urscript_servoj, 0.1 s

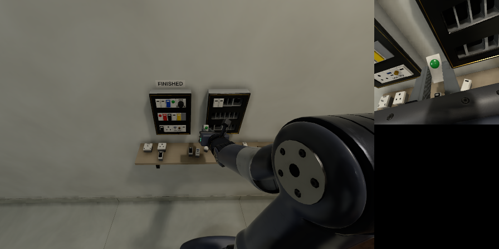R joints -4 12 122 -12 -23 18, 529 52 1003, 92 15 -37, 10 -99 -14, 21. Torso joints 423. Base. Camera 25 152 1459, 77 -1 -64, -2 -100 0
servoj([-0.0717, 0.2023, 2.1362, -0.2156, -0.3945, 0.3164])
rq_move(207)
set_torso([0.423])
set_base([0.000, 0.000, 0.0000])

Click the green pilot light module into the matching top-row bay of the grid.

servoj([-0.0081, 0.2069, 2.1849, -0.1968, -0.6106, 0.2500])
rq_move(228)
